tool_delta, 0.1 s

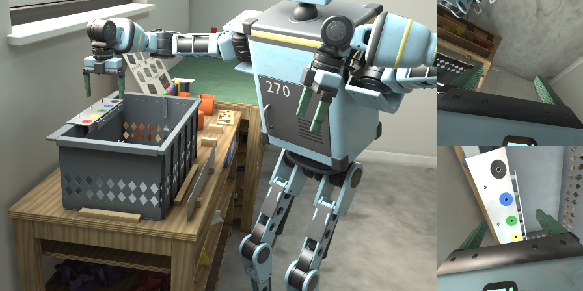R -356 414 1508, 1 100 1, 99 -1 -15, 104. L 227 320 1041, -20 98 -2, 9 0 -100, 110. Base. Camera 703, 2 36 93, 100 -5 0

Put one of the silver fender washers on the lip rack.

R524512498500500499460 L500500500 B500500500
